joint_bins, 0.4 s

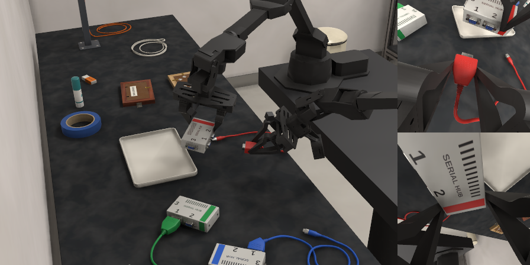R joints 36 41 59 -12 91 162, 490 -212 99, -2 -28 -96, 82 -56 14, 59. L joints 69 48 64 -55 42 -101, 399 -97 76, 71 -31 -63, -41 -91 -1, 32. Camera 811 897 773, -23 -82 -52, -96 29 -4

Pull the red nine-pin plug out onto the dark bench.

128 128 128 128 128 128 212 123 137 115 149 127 100 108
